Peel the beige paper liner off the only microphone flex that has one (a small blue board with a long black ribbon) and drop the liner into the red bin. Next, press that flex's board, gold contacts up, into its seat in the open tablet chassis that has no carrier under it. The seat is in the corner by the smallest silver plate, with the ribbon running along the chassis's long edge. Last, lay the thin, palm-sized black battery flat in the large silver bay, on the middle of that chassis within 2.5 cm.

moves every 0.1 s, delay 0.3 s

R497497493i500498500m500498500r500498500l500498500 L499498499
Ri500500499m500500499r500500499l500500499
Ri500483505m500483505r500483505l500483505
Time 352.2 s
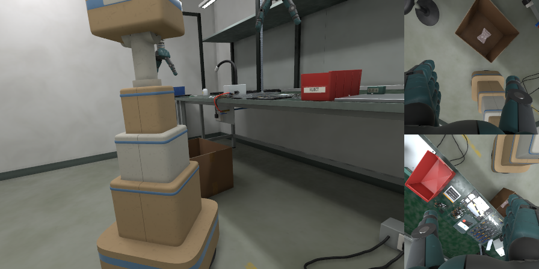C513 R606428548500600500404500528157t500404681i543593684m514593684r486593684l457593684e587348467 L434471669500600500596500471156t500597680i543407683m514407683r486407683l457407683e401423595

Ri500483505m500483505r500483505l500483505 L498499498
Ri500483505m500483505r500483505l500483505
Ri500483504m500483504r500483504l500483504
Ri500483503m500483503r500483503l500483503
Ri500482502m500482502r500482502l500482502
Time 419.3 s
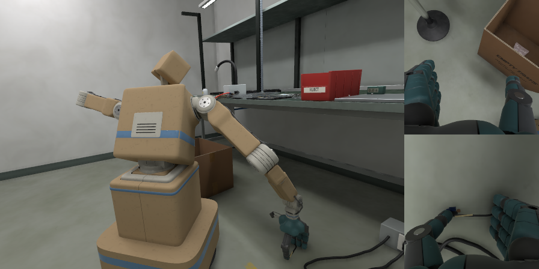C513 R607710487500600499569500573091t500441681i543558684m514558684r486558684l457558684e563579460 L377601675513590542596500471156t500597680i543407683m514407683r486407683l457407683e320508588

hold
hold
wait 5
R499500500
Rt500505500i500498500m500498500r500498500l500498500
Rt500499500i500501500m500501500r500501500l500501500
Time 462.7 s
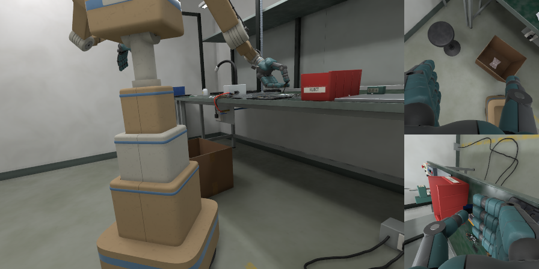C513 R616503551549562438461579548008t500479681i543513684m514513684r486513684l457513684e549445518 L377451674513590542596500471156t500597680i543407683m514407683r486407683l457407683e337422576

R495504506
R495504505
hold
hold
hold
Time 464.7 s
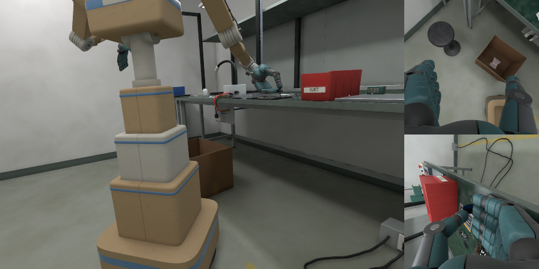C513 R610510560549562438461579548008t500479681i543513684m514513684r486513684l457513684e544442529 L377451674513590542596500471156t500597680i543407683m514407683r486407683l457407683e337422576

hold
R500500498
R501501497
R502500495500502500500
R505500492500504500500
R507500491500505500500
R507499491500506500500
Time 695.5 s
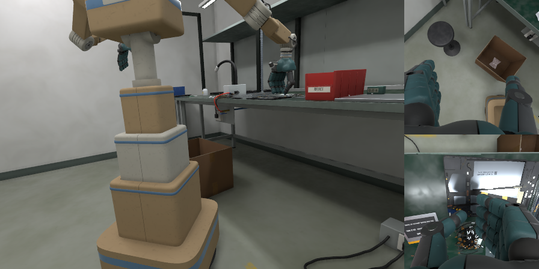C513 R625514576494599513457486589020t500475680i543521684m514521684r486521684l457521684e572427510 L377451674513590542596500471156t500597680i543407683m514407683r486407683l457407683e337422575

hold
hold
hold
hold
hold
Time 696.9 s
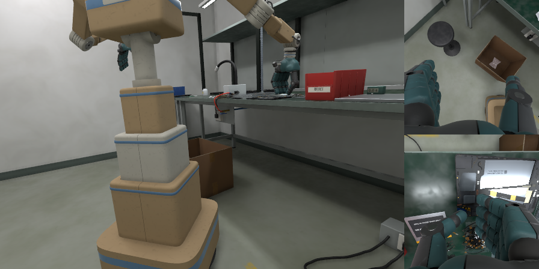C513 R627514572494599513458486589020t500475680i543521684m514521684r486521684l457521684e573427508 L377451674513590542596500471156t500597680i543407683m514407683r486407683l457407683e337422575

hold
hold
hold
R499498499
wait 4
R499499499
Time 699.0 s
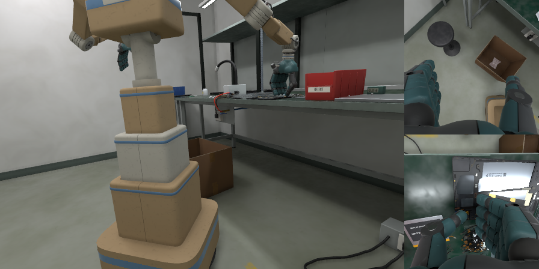C513 R626516573494599513458486589020t500475680i543521684m514521684r486521684l457521684e572428508 L377451674513590542596500471156t500597680i543407683m514407683r486407683l457407683e338422575

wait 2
R499498499
R500498500500501500500
R501498501500502500500
R501498502500503500500
R501498502500503499500
R502498502500503499500
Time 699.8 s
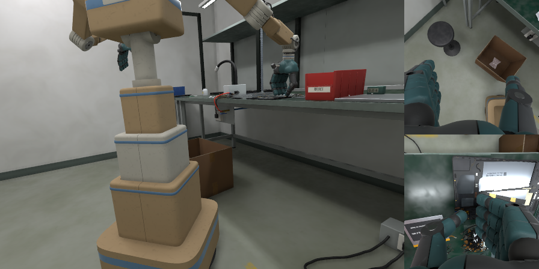C513 R626516573494599513458486590020t500475680i543521684m514521684r486521684l457521684e572427509 L377451674513590542596500471156t500597680i543407683m514407683r486407683l457407683e337422575

R502498501500503500500
hold
hold
hold
hold
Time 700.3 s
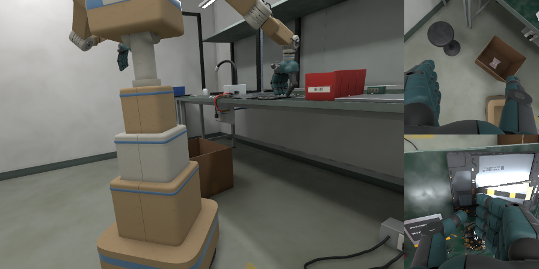C513 R628516574495599513463486592020t500476680i543521684m514521684r486521684l457521684e572426512 L377451674513590542596500471156t500597680i543407683m514407683r486407683l457407683e337422575

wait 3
R498498498
hold
hold
Rt500500501
hold
hold
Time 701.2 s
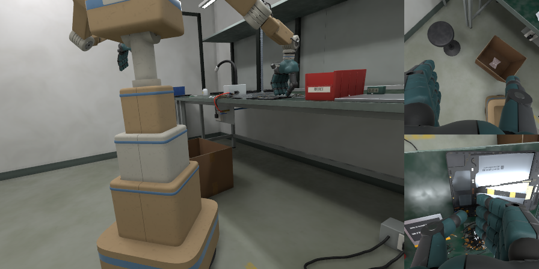C513 R628516574495599513463486592020t500476680i543521684m514521684r486521684l457521684e572426512 L377451674513590542596500471156t500597680i543407683m514407683r486407683l457407683e337422575

R499498499
hold
R500498499t500499500
R500499499
hold
R498500499
hold
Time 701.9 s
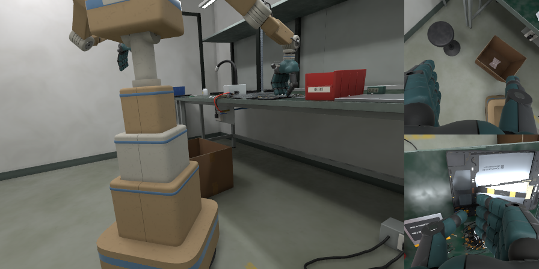C513 R628516574495599513463486592020t500476681i543521684m514521684r486521684l457521684e572425513 L377451674513590542596500471156t500597680i543407683m514407683r486407683l457407683e337422575

R498501498t500499500
R498502499
R498503499t500498500
hold
Rt500497501
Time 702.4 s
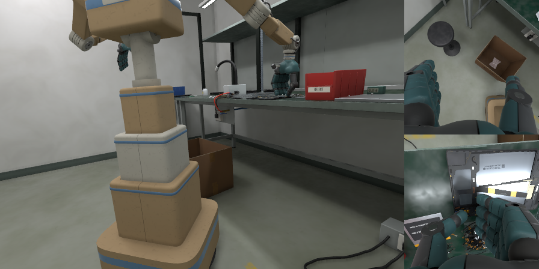C513 R628517574495599512463487592019t500477680i543521684m514521684r486521684l457521684e572425514 L377451674513590542596500471156t500597680i543407683m514407683r486407683l457407683e338422575

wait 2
R498501498t500496502
R497500498
R497499498
R497498498501501500500t500496502
R496498497
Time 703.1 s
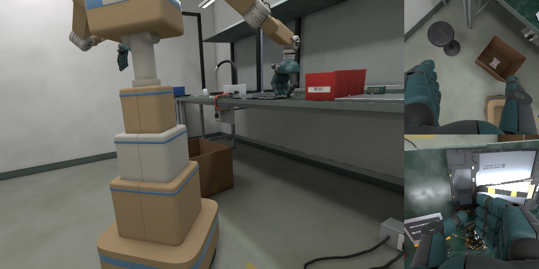C513 R629517575495599512463487592019t500477679i543521684m514521684r486521684l457521684e572424515 L377451674513590542596500471156t500597680i543407683m514407683r486407683l457407683e338422575

R495498496
R495499496
R496499496
hold
Rt500499500
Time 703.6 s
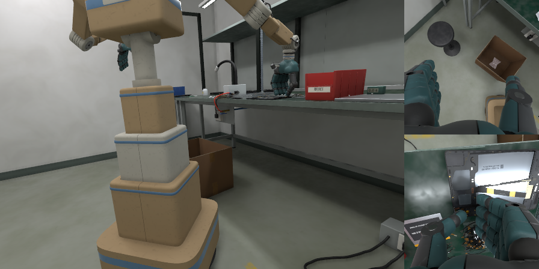C513 R628516575496599513464486592021t500475681i543521684m514521684r486521684l457521684e572426511 L377451674513590542596500471156t500597680i543407683m514407683r486407683l457407683e337422575

hold
hold
R499489497t500494500i500505500m500505500r500505500l500505500
R500479495500502500500t500487500i500511500m500511500r500511500l500511500
R504473493499509500500t500485500i500515500m500515500r500515500l500515500
R507475491498515500500t500483499i500517500m500517500r500517500l500517500
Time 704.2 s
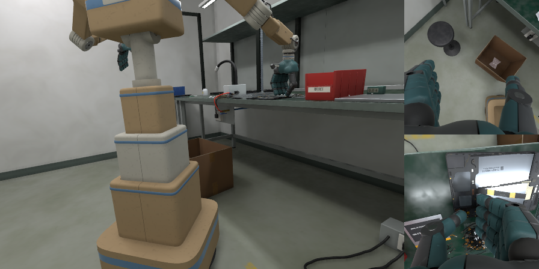C513 R627516574495599513464486592021t500475681i543521684m514521684r486521684l457521684e572427510 L377451674513590542596500471156t500597680i543407683m514407683r486407683l457407683e337422575

R509476491498517500500t500483500i500518500m500518500r500518500l500518500
R508480490498518501500t500487500
R508483490498518501500t500491500
R508485490498518501500
R508487491498517500500
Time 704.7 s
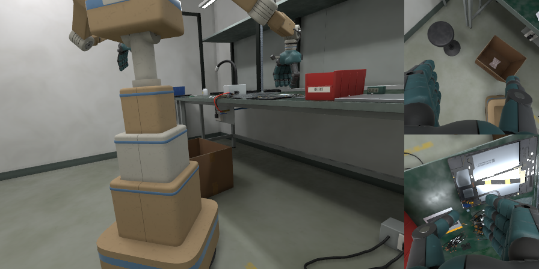C513 R630505571498599511482489598058t500457681i543541684m514541684r486541684l457541684e576425503 L377451674513590542596500471156t500597680i543407683m514407683r486407683l457407683e337422575

R507488491498517500500
R507488491498518500500
R507488492498517500500
R507488492498517501500
R507488491499518501500
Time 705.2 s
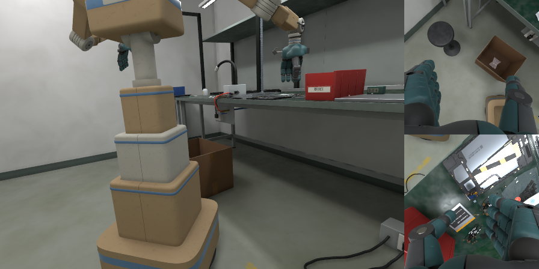C513 R636497566501600507520493598074t500449681i543548684m514548684r486548684l457548684e578421500 L377451674513590542596500471156t500597680i543407683m514407683r486407683l457407683e338422575

R508488490499517500500
R508489488498517500500
R509489487498518501500
R511489487499517501500
R511489487499517500500
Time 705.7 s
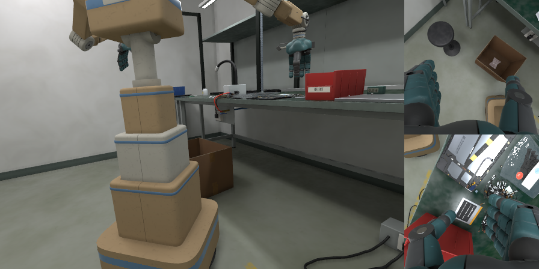C513 R641492561502600504552496586074t500449681i543548684m514548684r486548684l457548684e581417500 L377451674513590542596500471156t500597680i543407683m514407683r486407683l457407683e338422575

R511490486499517500500
R511489486499518501500
R510489487499516501500
R505493492500510500500
R500496497
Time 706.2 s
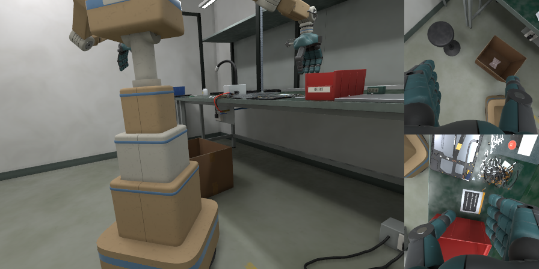C513 R649487554501600501578499563074t500449681i543548684m514548684r486548684l457548684e583413501 L377451674513590542596500471156t500597680i543407683m514407683r486407683l457407683e337422575

hold
hold
hold
hold
R498499499 L499501499
R498505499e499506509 L499506499e506509503
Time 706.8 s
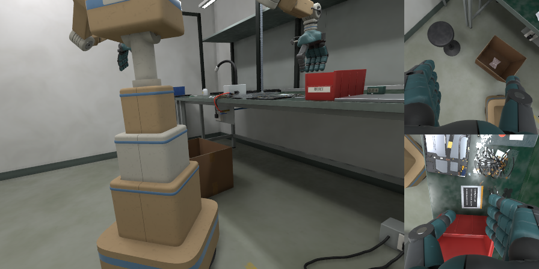C513 R651485552500600501585500553074t500449681i543548684m514548684r486548684l457548684e584410502 L377451674513590542596500471156t500597680i543407683m514407683r486407683l457407683e337422575

R498513499e499514509 L498514499e505517503
R497521499e499520509 L498522499e505523503
R498522499e498521510 L499524499e506524502
R498520498e499520508 L499521499e505522503
R498516498e499519507 L498517499e505520504
R498516498e499519507 L498517499e505520504
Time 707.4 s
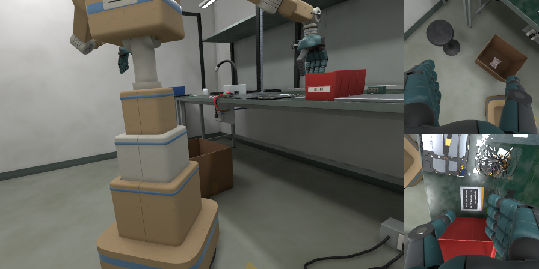C513 R651492552500600501585500553074t500449681i543548684m514548684r486548684l457548684e584415503 L377457674513590542596500471156t500597680i543407683m514407683r486407683l457407683e338428575

R498516499e500519507 L499517499e505520504
R497517499e500519507 L499518499e505521504
R498516499e500519507 L498518499e504520504
R498514498e500519505 L498515499e503519504
R498507499e501515503 L498509499e503515506
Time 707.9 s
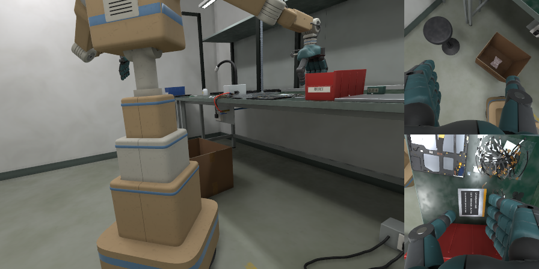C513 R651503552500600501585500553074t500449681i543548684m514548684r486548684l457548684e584426503 L377469674513590542596500471156t500597680i543407683m514407683r486407683l457407683e338439575

hold
R498497499
hold
hold
L499500499
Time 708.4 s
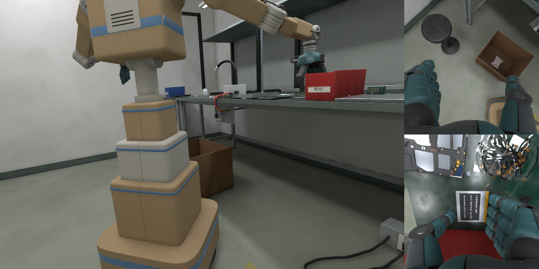C513 R651510552500600500585500553074t500449681i543548684m514548684r486548684l457548684e585435502 L377476674513590542596500471156t500597680i543407683m514407683r486407683l457407683e337447576

R499502500t500501500i500499500m500499500r500499500l500499500
R500510501499500500500t500505499i500498500m500498500r500498500l500498500
R500515502t500501500i500499500m500499500r500499500l500499500
R499513501t500506499i500497499m500497499r500497499l500497499
R498508499t500500499i500499500m500499500r500499500l500499500
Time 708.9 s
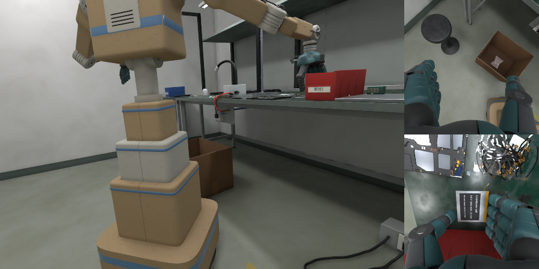C513 R651511552500600501585500553074t500449681i543548684m514548684r486548684l457548684e585435502 L377476674513590542596500471156t500597680i543407683m514407683r486407683l457407683e337447576

R498502498t500499500
Rt500498500
hold
hold
hold
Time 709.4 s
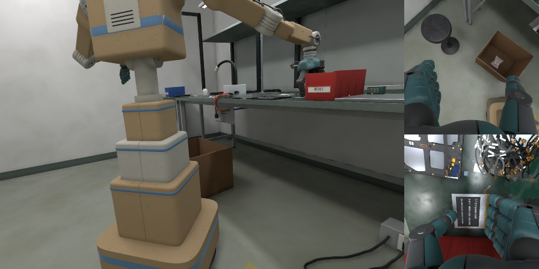C513 R652517553500600500585501553068t500452680i543546683m514546683r486546683l457546683e583435509 L377476674513590542596500471156t500597680i543407683m514407683r486407683l457407683e337447576

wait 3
R497498499
R497499499
R497500499
R497501499
R497501498
R497501498
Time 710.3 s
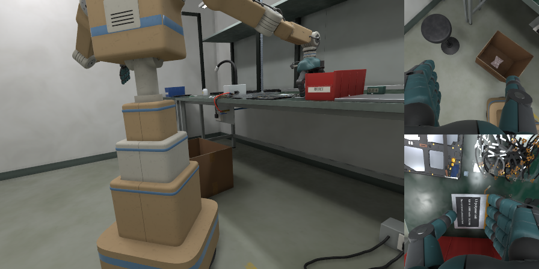C513 R652518553500600500585500553070t500451680i543546684m514546684r486546684l457546684e583435509 L377476674513590542596500471156t500597680i543407683m514407683r486407683l457407683e337447576

R498501498
R497497499
hold
hold
hold
